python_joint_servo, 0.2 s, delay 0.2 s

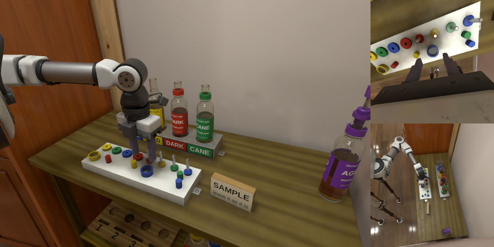R joints -71 88 98 140 98 87 117, 554 9 100, 1 0 -100, -9 -100 0, 52. Torso joints 648. Base. Camera 176 -319 457, 78 40 -48, 44 -90 -4
arm.servo_j([-1.246, 1.532, 1.709, 2.435, 1.709, 1.512, 2.035])
arm.gripper.move(0.052)
torso.move(0.648)
base.move(0.000, 0.000, 0.000)

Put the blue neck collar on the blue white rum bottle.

arm.servo_j([-1.240, 1.475, 1.827, 2.410, 1.835, 1.474, 2.026])
